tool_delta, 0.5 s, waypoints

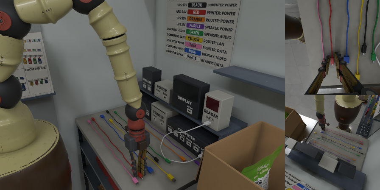R -14 639 683, 4 100 -6, 85 0 53, 18. Base. Camera 660, 0 40 92, 100 0 0

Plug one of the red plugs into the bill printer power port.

R500499502500500500482 B500500500
